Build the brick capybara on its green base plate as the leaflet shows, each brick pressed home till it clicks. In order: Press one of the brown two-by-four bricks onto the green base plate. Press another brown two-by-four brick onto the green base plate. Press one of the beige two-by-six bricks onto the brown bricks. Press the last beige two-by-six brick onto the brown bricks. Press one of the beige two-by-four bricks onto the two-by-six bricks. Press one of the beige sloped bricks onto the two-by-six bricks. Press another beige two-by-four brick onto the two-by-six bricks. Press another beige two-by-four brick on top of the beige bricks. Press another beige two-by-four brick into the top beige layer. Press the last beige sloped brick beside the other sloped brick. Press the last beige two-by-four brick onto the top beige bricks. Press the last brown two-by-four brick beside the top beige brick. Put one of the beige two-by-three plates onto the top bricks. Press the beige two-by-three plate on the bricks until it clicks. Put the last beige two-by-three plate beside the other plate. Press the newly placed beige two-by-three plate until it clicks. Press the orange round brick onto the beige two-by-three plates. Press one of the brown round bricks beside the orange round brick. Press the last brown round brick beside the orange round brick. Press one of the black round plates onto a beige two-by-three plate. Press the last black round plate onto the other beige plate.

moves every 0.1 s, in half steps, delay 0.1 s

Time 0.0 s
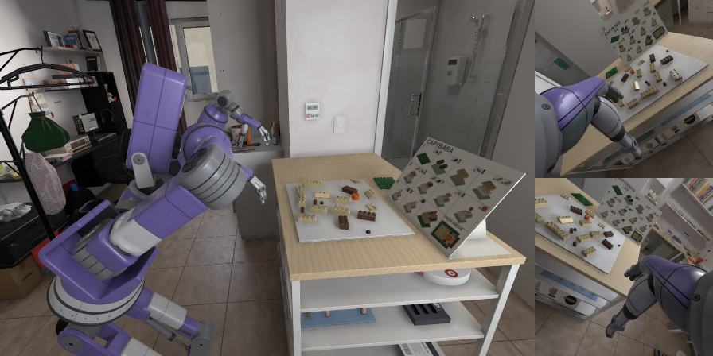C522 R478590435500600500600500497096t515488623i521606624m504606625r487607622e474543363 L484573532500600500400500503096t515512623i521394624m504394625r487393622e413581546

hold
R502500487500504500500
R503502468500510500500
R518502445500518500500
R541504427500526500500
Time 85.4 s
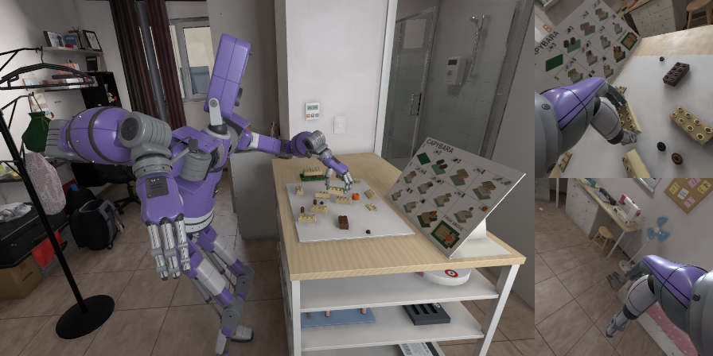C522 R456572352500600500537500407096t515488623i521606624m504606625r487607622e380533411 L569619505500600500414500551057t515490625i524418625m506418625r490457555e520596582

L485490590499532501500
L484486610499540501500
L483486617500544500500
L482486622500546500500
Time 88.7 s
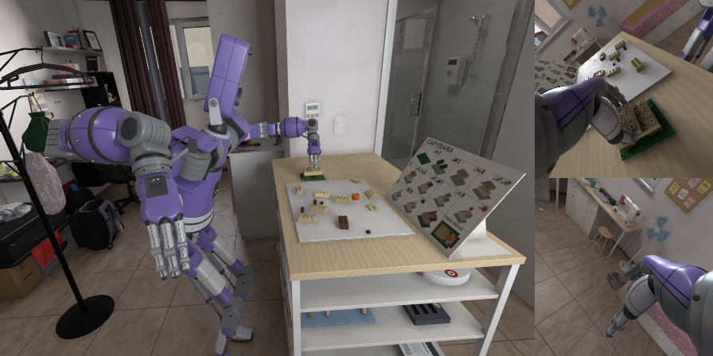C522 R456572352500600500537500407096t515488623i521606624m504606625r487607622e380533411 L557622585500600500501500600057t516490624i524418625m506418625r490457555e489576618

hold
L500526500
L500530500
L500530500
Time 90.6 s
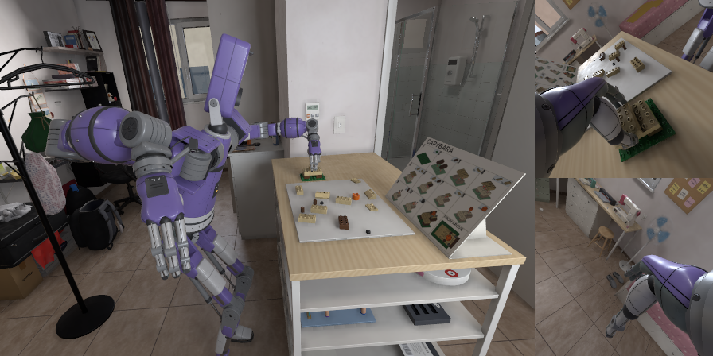C522 R456572353500600500537500407096t515488623i521606624m504606625r487607622e380533411 L557622585500600500501500600062t516494624i524417625m506417625r490457555e489576618

L500478500t500507500i500492500m500492500r500502504
L500456497500498500500t499508500i500489500m500489500r500503506
L499440482500490500500t499505500i500493500m500492500r500502508
L502438460500476500500t499501500m500497500
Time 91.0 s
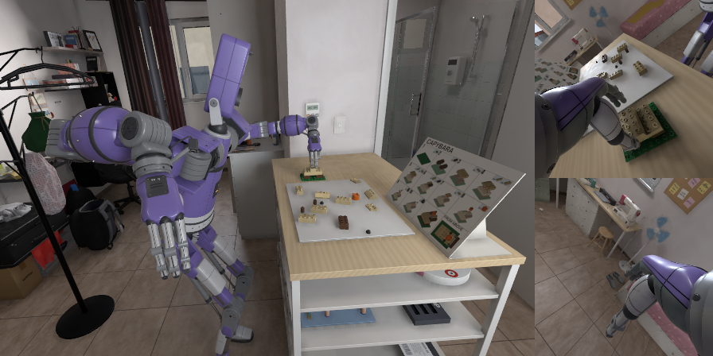C522 R456572353500600499537499407096t515488623i521606624m504606625r487607622e380533411 L557616585500600500499500600078t516501624i524407626m506407625r490459560e489575618

L501462431500460500500r500500504
L501494407500446500500t500499500
L501510398500442500500t500499500r500500502
L501512395499442499500
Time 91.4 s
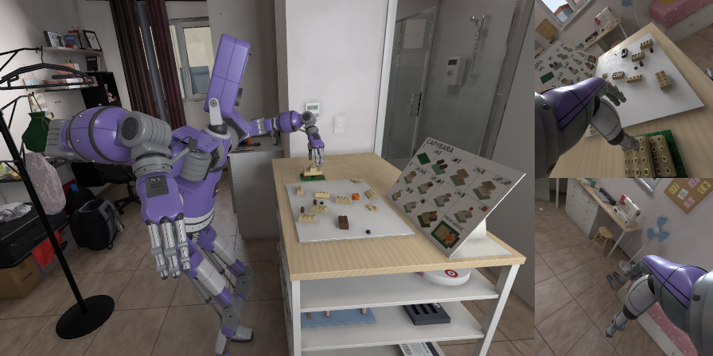C522 R456572353500600499537499407096t515488623i521606624m504606625r487607622e380533411 L557610569500600501468499595079t515501624i524407626m506406625r490460565e486571620

L502518390497440500500
L501520392497440500500
L500522394499440499500
L501522395499442499500e566562450
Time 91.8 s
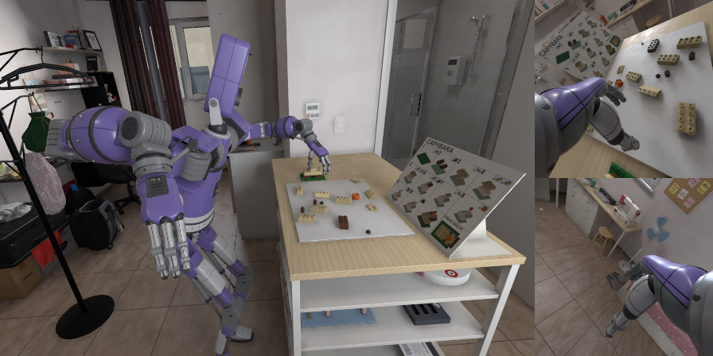C522 R456572353500600499537499407096t515488623i521606624m504606625r487607622e380533411 L557614546499600501430499571079t515500624i524407626m506406625r490459566e490576618

L504522404499446499500e573560438
L503520412500452497500
L501524431500460497500
L501528448500470500500
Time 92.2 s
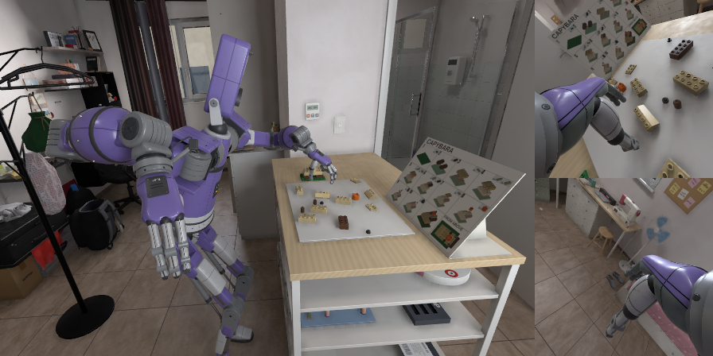C522 R456572353500600499537500407096t515488623i521606624m504606625r487607622e380533411 L558618526500600500408500540079t515500624i524407626m506406625r490459566e505589605

L500530470500482500500
L499526487
L497516497
hold
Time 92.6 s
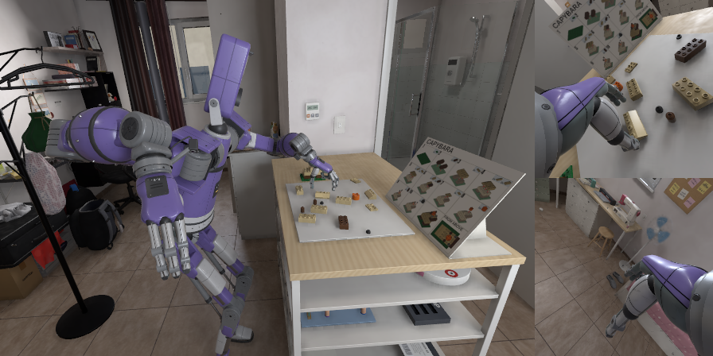C522 R456572353500600499537500407096t515488623i521606624m504606625r487607622e380533411 L558624520500600500404500529078t515500624i524407626m506406625r490459566e510596597

L500502500
hold
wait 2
L500514500
L500528500
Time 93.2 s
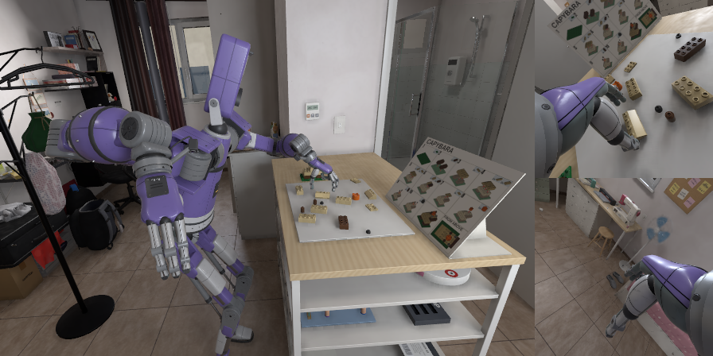C522 R456572353500600500537500407096t515488623i521606624m504606625r487607622e380533411 L558624520500600500404500529078t515500624i524407626m506406625r490459566e509596597

L501534501
L501530501
L499524501
L499516501
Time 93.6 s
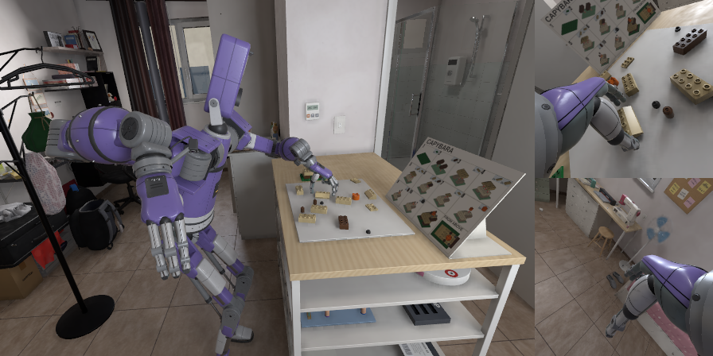C522 R456572353500600500537500407096t515488623i521606624m504606625r487607622e380533411 L558630520500600500404500530078t515500624i524407626m506406625r490459566e508598597

L500510500
hold
hold
hold
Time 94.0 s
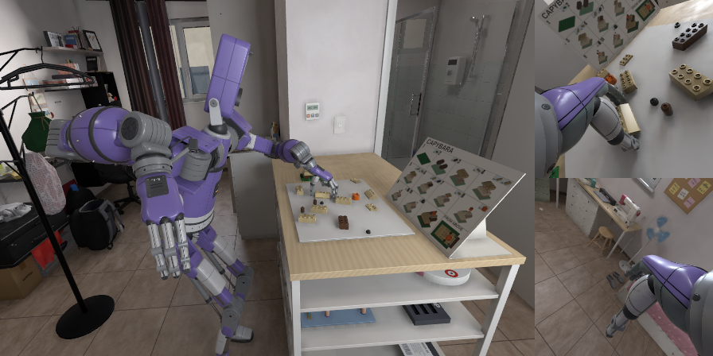C522 R456572353500600500537500407096t515488623i521606624m504606625r487607622e380533411 L558633521500600500404500530078t515500624i524407626m506406625r490459566e507599597

hold
Lt500494500i500504500m500505500
hold
Lt500494500i500504500m500505500
Lt500494500i500504500m500505500
Lt500494500i500504500m500505500
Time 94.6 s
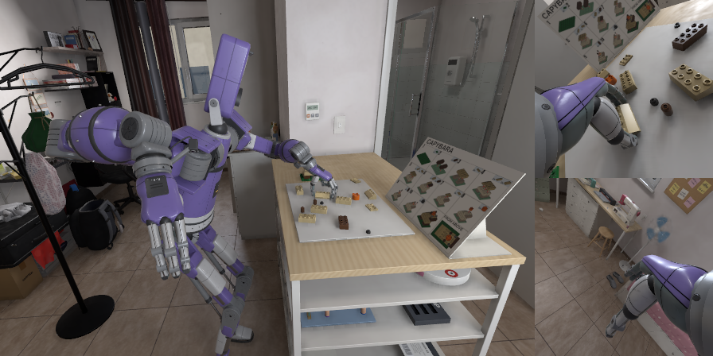C522 R456572353500600500537500407096t515488623i521606624m504606625r487607622e380533411 L558633521500600500404500530068t515494624i524411626m506412625r490459566e507599597

Lt500495500i500504500m500505500
Lt499500500i500504500m500501500
Li500504500
Lt500491500i500503500m500504500
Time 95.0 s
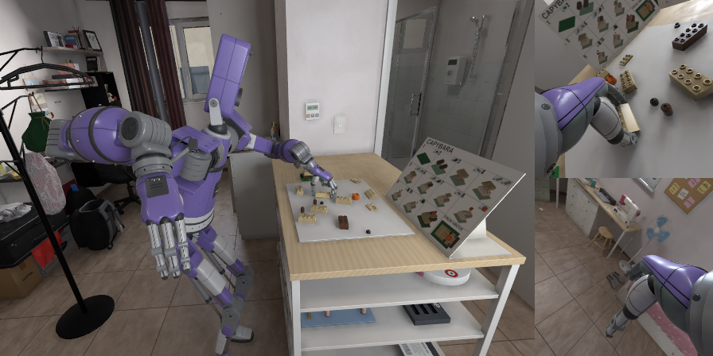C522 R456572353500600500537500407096t515488623i521606624m504606625r487607622e380533411 L558633521500600500404500530062t515492624i524415626m506415625r490459566e507599597

Lt502472496i499510499m500512498r500500497
Lt504458490i498517498m499519496
Lt504457488i498521497m499521494r500500497
L500494500t504457488i498523497m499524494r500500497
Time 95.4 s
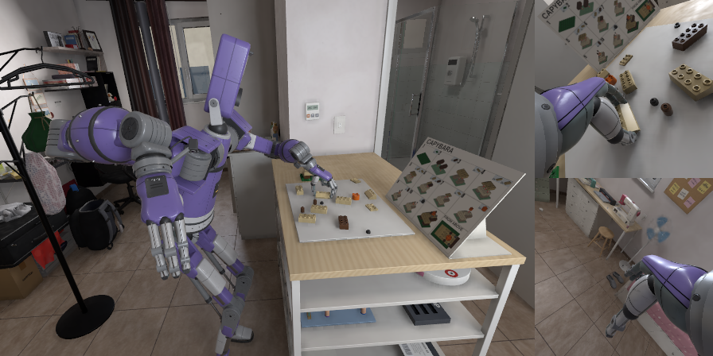C522 R456572353500600500537500407096t515488623i521606624m504606625r487607622e380533411 L558633521500600500404500530057t515488624i523415625m506416625r490459563e507599597

L500482500
L500466500t504457487r500500497
L500458500m500523494r500499497
L500454500
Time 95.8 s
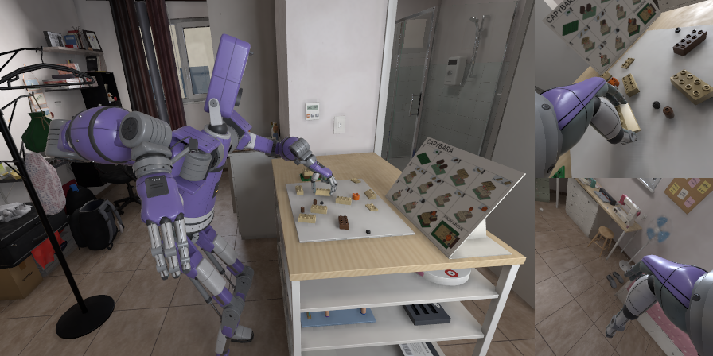C522 R456572353500600500537500407096t515488623i521606624m504606625r487607622e380533411 L558628521500600500404500529057t516488624i523416625m506416625r490459560e508598597

L500460500t503456487r500499497
L500470500
hold
Lr500499499
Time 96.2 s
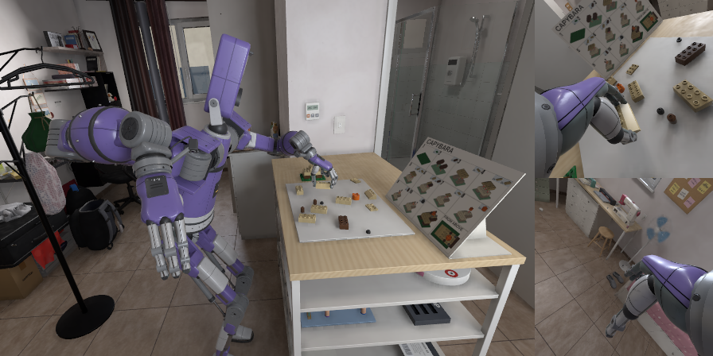C522 R456572353500600500537500407096t515488623i521606624m504606625r487607622e380533411 L558620521500600500404500530057t516488625i523416625m506416625r490458557e510595596

hold
hold
B500502500
B498508501
B496513501
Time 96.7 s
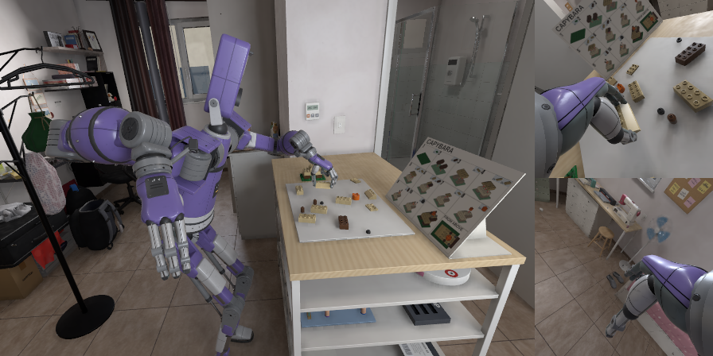C522 R456573353500600500537500407096t515488623i521606624m504606625r487607622e380533411 L558620521500600500404500530057t516488625i523416625m506416625r490457556e510595596

B496514501
B498509500
hold
hold
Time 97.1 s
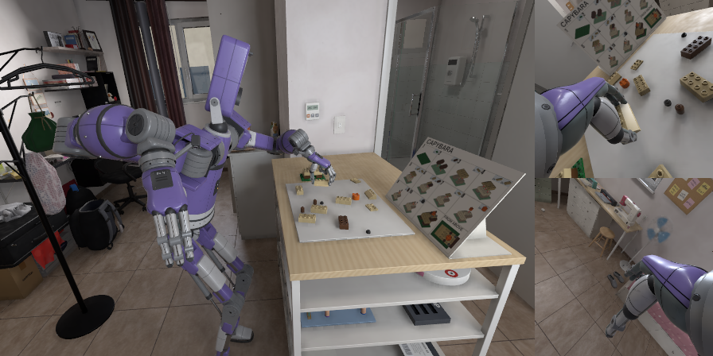C522 R456572359500600499537499407096t515488623i521606624m504606625r487607622e380533416 L557620527500600500404500529057t516488625i523416625m506416625r490457556e510595602

hold
hold
hold
hold
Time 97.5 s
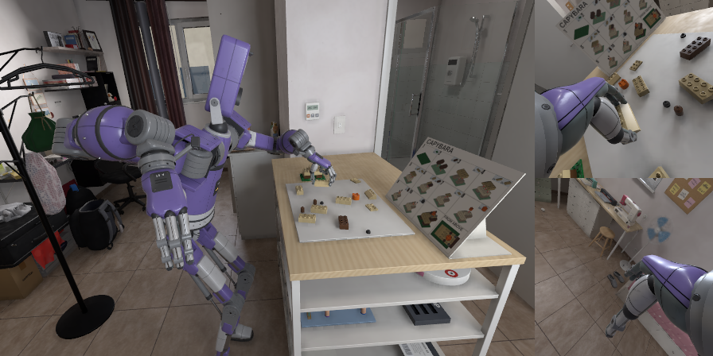C522 R456572358500600500537499407096t515488623i521606624m504606625r487607622e380533416 L557620526500600500404500529057t516488625i523416625m506416625r490457556e510595601

hold
L498496515500510500500
L494492535500522500500
L491490558499534501500
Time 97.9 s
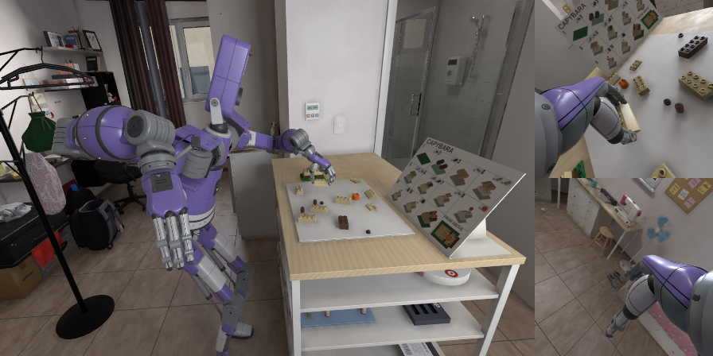C522 R456572358500600500537500407096t515488623i521606624m504606625r487607622e380533416 L557620528500600500406500534057t516488625i523416625m506416625r490457556e509594603

L489486576499546501500
L487482589500554500500t502456487i499522497
L485480598500560500500
L485480598499560501500
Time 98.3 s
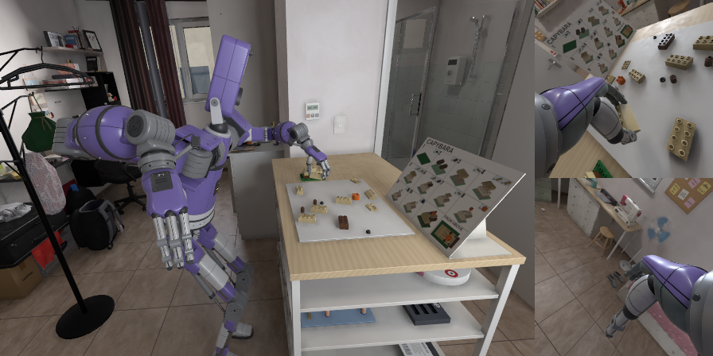C522 R456572358500600500537500407096t515488623i521606624m504606625r487607622e380533416 L555617545500600501424499565057t515488624i524416626m506416625r490457556e495583619

L486482597499558501500
L488486599500560500500
L486490600500560500500
L488492590499556501500
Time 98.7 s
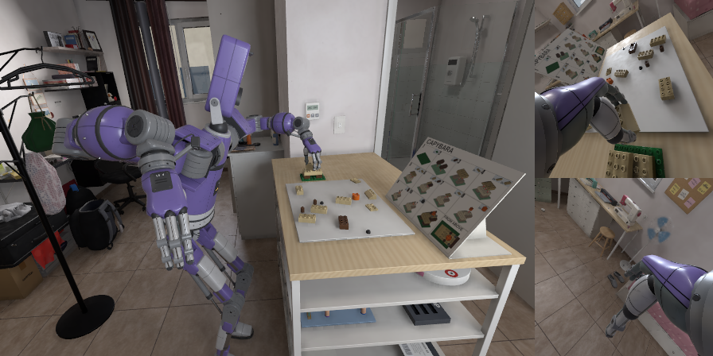C522 R456572358500600500537500407096t515488623i521606624m504606625r487607622e380533416 L552613566501600501460500592057t514488624i524416626m506416625r490457556e482568627

L488494582500550503500
L489504567500542503500
L491514552500534500500
L493524531501520501500
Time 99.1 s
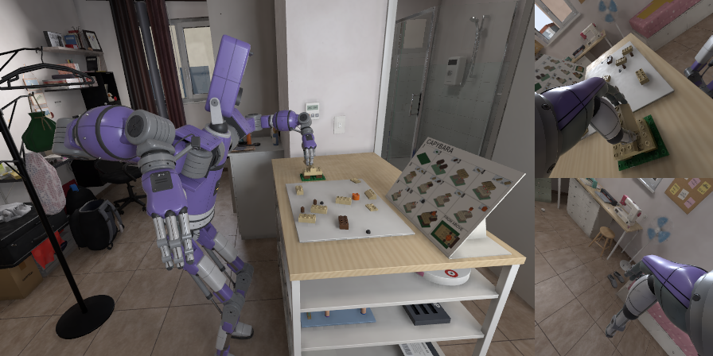C522 R456572358500600500537500407096t515488623i521606624m504606625r487607622e380533416 L550613583501600499493501600057t514488624i524416626m506416625r490457556e481566627

L497526514501508501500
L498518504
L500506500
L500500500501500501500
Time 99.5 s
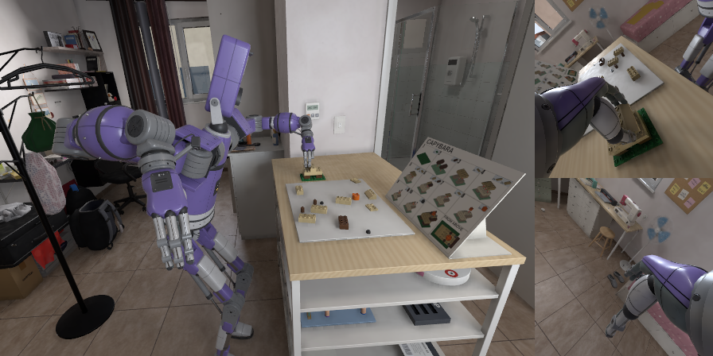C522 R456572358500600500537500407096t515488623i521606624m504606625r487607622e380533416 L549617586500600499499501600057t514488624i524416626m506416625r490457556e482568627

Lt505456486
hold
hold
hold
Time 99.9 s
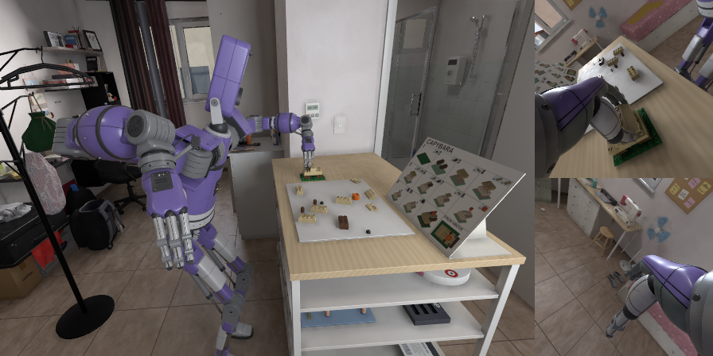C522 R456572358500600500537500407096t515488623i521606624m504606625r487607622e380533416 L549617586500600500499500600057t515488624i524416626m506416625r490457556e482568627

L497504500500498500500
L494508503500496500500
L496514504
L499520501
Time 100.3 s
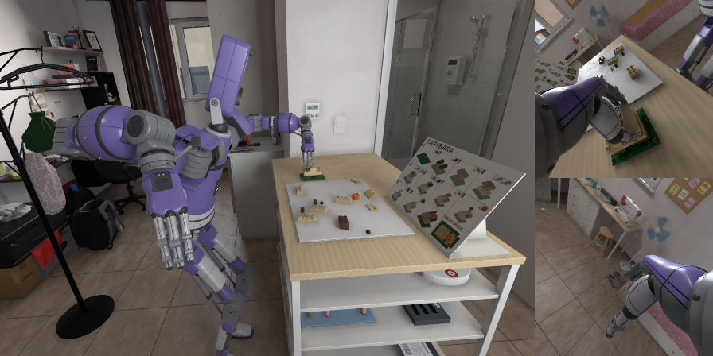C522 R456572358500600500537500407096t515488623i521606624m504606625r487607622e380533416 L548618586500600500498500600057t515488624i524416626m506416625r490457556e481567627

L504522499
L507516499
L506510500
L501506501
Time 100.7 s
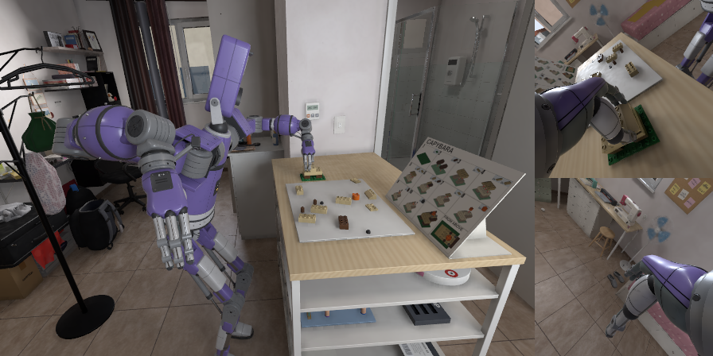C522 R456572358500600500537500407096t515488623i521606624m504606625r487607622e380533416 L549622586500600500498500600057t515488624i524416626m506416625r490457556e482568627

L500508500
L500512500
L500518500
L500520500
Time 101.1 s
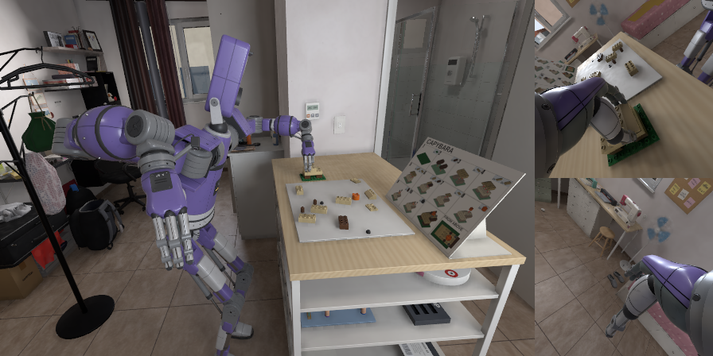C522 R456572358500600500537500407096t515488623i521606624m504606625r487607622e380533416 L549623586500600500498500600057t515488624i524416625m507416625r490457556e482569627

L500520500
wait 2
L500510500
L500500500
L500500500
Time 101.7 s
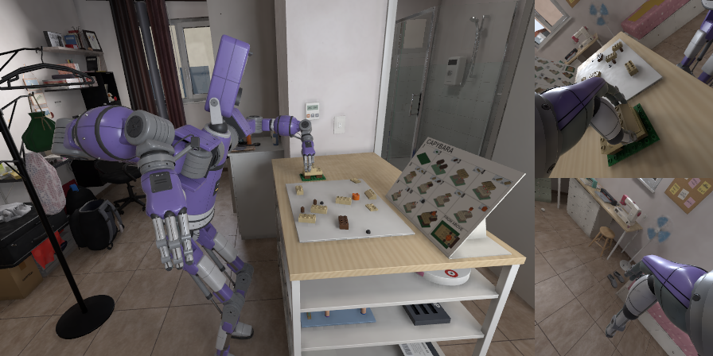C522 R456573358500600500537500407096t515488623i521606624m504606625r487607622e380533416 L549623586500600500498500600057t515488624i524416625m507416625r490457556e482569627

hold
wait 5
L500498500
L500496500
L499494499
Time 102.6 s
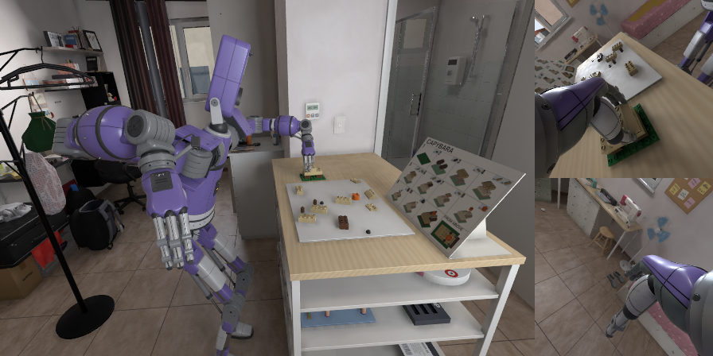C522 R456572358500600500537500407096t515488623i521606624m504606625r487607622e380533416 L549623586500600500498500600057t516488624i524416625m506416625r490457556e482569627

L499494499500498500500
L499498499
L501502499
L503504500
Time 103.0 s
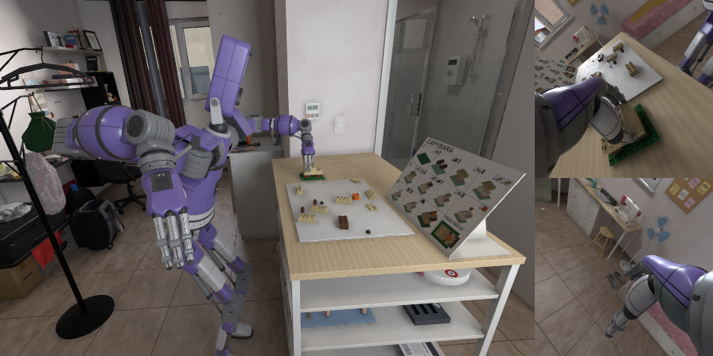C522 R456572358500600500537500407096t515488623i521606624m504606625r487607622e380533416 L549622586500600500497500600057t516488624i524416625m506416625r490457556e481568627

L503504500
L503508500
L500512500
L500516500
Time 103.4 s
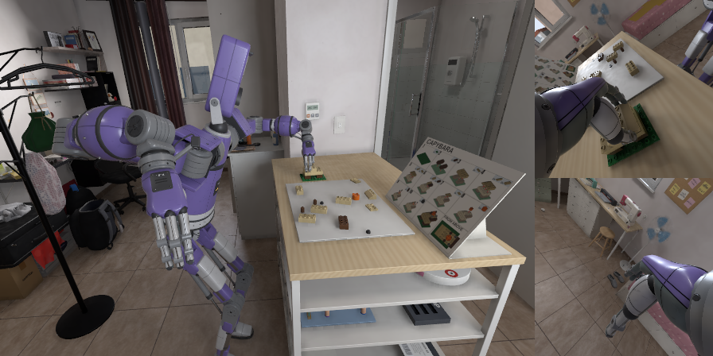C522 R456572358500600500537500407096t515488623i521606624m504606625r487607622e380533416 L549623586500600500497500600057t516488624i524416625m507416625r490457556e482569627

L500522500
hold
hold
hold
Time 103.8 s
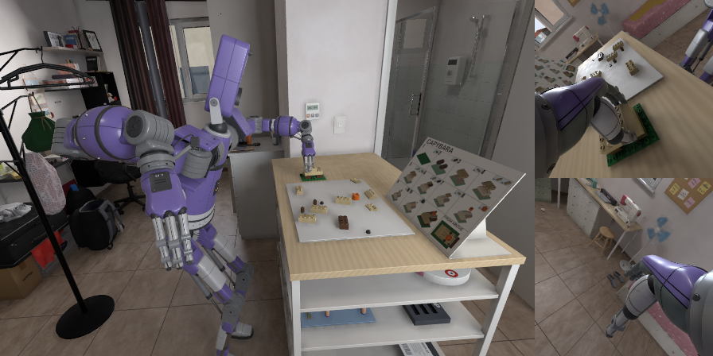C522 R456572358500600500537500407096t515488623i521606624m504606625r487607622e380533416 L549624586500600500497500600057t516488624i524416625m507416625r490457556e482569627

hold
L500524500
L500530500
L500534500
L500536500
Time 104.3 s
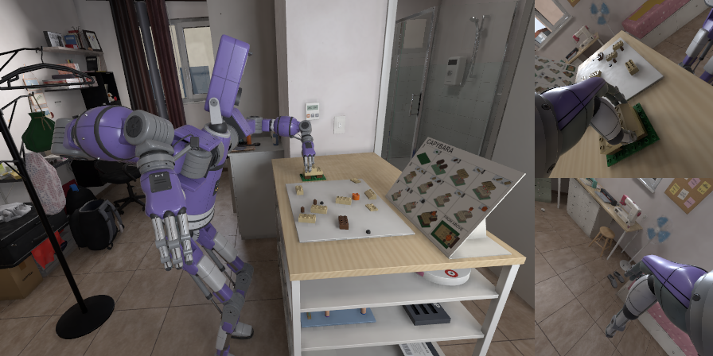C522 R456572358500600500537500407096t515488623i521606624m504606625r487607622e380533416 L549624585501600500497500600057t516489624i524417625m507417625r490457556e482569627

L500536503
hold
L500528503
L500522503
L501520501
L501518501
